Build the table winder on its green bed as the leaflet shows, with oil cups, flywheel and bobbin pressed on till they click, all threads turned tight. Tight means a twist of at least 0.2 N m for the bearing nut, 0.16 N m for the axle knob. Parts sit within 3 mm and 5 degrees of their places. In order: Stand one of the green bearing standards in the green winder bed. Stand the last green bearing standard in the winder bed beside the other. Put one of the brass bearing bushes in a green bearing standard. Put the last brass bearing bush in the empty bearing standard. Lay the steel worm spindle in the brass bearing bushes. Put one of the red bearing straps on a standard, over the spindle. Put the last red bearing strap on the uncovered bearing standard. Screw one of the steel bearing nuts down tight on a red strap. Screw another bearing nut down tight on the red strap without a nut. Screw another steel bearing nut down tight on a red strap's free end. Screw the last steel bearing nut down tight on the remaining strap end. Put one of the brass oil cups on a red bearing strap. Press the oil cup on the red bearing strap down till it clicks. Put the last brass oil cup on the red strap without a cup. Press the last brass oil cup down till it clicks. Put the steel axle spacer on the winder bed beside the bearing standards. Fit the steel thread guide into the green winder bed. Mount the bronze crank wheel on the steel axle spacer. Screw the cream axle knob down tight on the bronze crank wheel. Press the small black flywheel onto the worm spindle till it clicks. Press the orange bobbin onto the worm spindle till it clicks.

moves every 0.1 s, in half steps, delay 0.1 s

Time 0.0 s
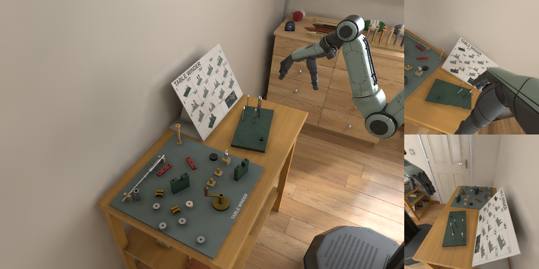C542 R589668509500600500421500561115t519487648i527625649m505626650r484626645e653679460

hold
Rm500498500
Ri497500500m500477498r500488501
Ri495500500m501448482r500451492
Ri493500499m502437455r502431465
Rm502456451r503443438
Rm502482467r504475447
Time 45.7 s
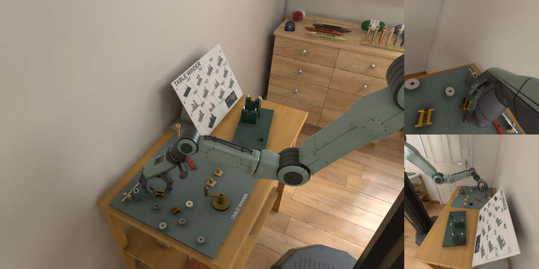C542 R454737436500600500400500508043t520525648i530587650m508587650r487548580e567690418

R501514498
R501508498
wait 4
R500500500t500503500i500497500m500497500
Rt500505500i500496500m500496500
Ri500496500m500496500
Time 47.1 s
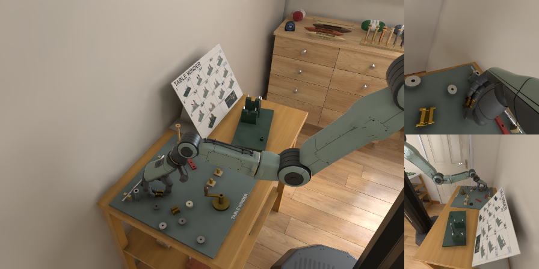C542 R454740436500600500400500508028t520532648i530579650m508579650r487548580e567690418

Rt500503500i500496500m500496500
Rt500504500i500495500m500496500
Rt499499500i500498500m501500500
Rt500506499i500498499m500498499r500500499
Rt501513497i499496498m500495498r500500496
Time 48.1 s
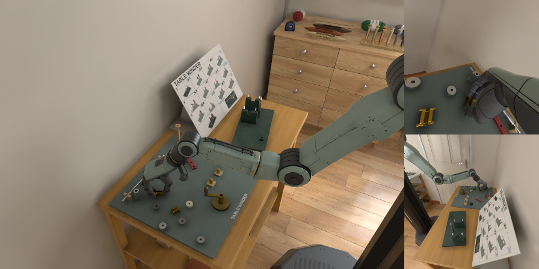C542 R454736436500600500400500508019t520536648i531575650m508575650r487549574e568690418

R539458548501508498500t501516495i499491497r500501497
R556466567501518496500
R567474581501526496500r500501497
R571478588501530496500
R574480593501534496500
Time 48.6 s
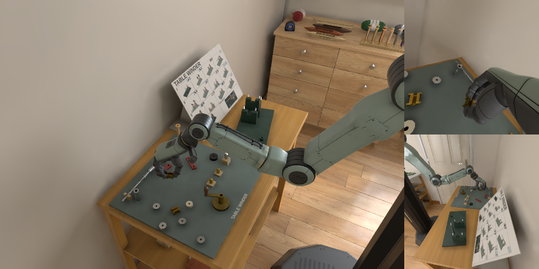C542 R468726453501600501403501524019t520536648i531574650m508574650r487550570e576694422

R575482596502536494500r500501498
R576482594502538494500
R576482594502542494500
R576482594502544492500
R575480596502544492500
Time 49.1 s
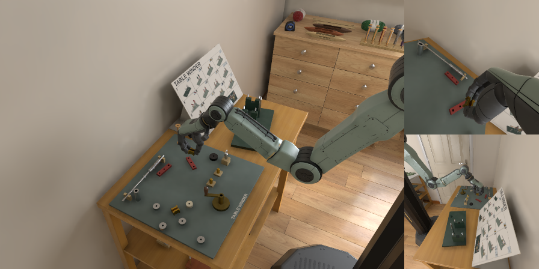C542 R487721477504600500416503554019t520536648i531574650m508574650r486551567e582696426

R573480595502544492500
R575480596500546492500
R577480596500546494500
R575480596500546494500
R573480595500546494500
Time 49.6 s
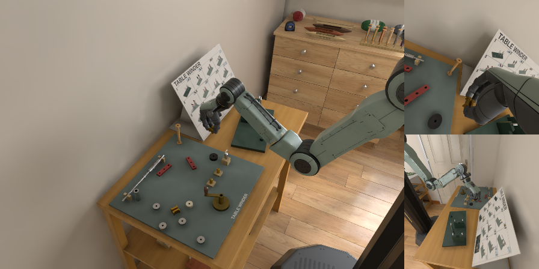C542 R508716503509600497447507584019t520536648i531574650m508574650r486551567e584695434

R575480596500546494500
R575480596498544493500
R575480596498544493500
R577480596500542494500
R577480596499540496500
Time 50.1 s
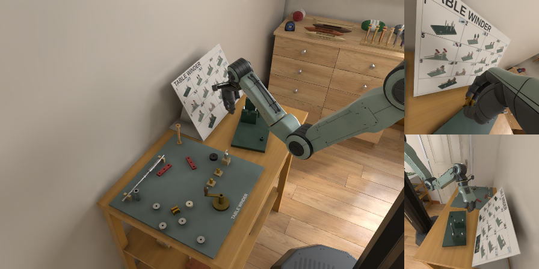C542 R531710531511599489491512599019t520536648i531574650m508574650r486551567e583686451

R576482594499536498500
R572486591499532498500t502517495r500501500
R566496583499528496500
R559508572499524496500
R547522556501518498500
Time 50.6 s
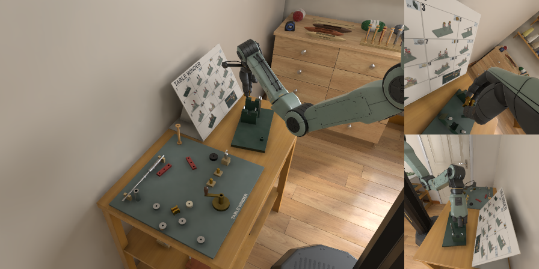C542 R549707554510598484520514597019t520536648i531574650m508574650r486552567e584678465

R532536540500514500500
R520540524
R509536511502502499500
R503526503
R500512500
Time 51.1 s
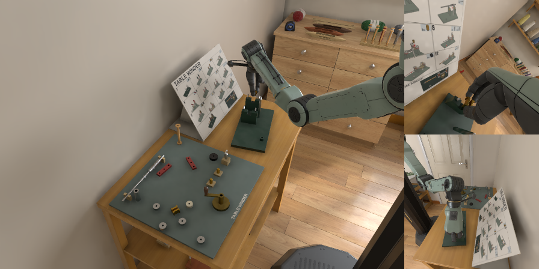C542 R558716564509598482531514594019t520536648i531574650m508574650r486552567e587675470

hold
hold
hold
R500504500
R500508500502500499500
R502510501
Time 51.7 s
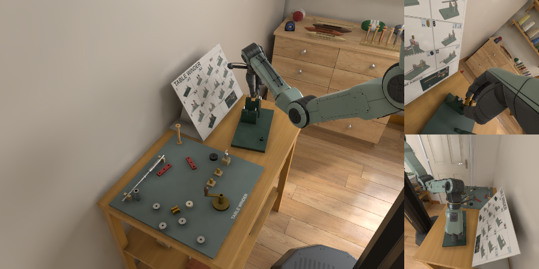C542 R558718564509598483531514594019t520536648i531574650m508574650r486552567e587675469

R500508500502500499500
R500506500
R501508498
R501506498
R500504500
